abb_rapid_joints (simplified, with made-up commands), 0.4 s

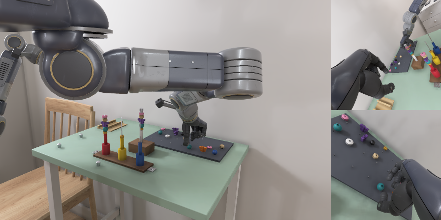R joints 49 86 -110 90 50 -45 62, 578 -225 32, 2 0 -100, 100 2 2, 16, tips 17 25 107, 17 69 108, 6 44 75, -10 40 66, -22 39 60. L joints 57 40 -29 121 86 -98 -24, 399 184 242, 25 -36 -90, -51 74 -44, 14, tips 15 -27 125, 15 -68 126, 6 -44 74, -10 -40 66, -22 -39 60. Torso joints 532. Base. Camera -215 -558 391, 84 47 -26, 49 -87 2
T_ROB_R: MoveAbsJ [48.7,86.4,-110.3,90.0,50.2,-45.1,61.8], v10, fine, tool0;
T_ROB_R: g_MoveTo 16.4;
T_ROB_R: Set_thumb [16.6,25.2,106.5];
T_ROB_R: Set_index [17.3,69.2,107.8];
T_ROB_R: Set_middle [6.3,44.0,74.6];
T_ROB_R: Set_ring [-9.8,40.0,65.8];
T_ROB_R: Set_little [-21.7,39.1,59.6];
T_ROB_L: MoveAbsJ [57.5,39.5,-28.7,120.9,86.0,-98.3,-23.6], v10, fine, tool0;
T_ROB_L: g_MoveTo 14.0;
T_ROB_L: Set_thumb [15.2,-26.6,124.7];
T_ROB_L: Set_index [15.1,-67.7,125.5];
T_ROB_L: Set_middle [6.2,-43.5,73.7];
T_ROB_L: Set_ring [-9.8,-40.1,66.2];
T_ROB_L: Set_little [-21.6,-39.0,59.7];
Set_torso [531.6];
Set_base [0.0,0.0,0.0];

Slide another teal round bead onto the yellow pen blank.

T_ROB_R: MoveAbsJ [48.4,86.3,-110.3,89.8,50.2,-45.2,61.8], v10, fine, tool0;
T_ROB_R: Set_index [17.3,68.6,108.0];
T_ROB_R: Set_ring [-9.8,40.1,65.6];
T_ROB_R: Set_little [-21.5,39.1,59.2];
T_ROB_L: g_MoveTo 13.9;
T_ROB_L: Set_thumb [15.4,-26.6,124.7];
T_ROB_L: Set_index [14.9,-67.3,125.4];
T_ROB_L: Set_middle [6.1,-43.0,73.8];
T_ROB_L: Set_ring [-9.8,-39.9,65.9];
T_ROB_L: Set_little [-21.5,-39.0,59.8];
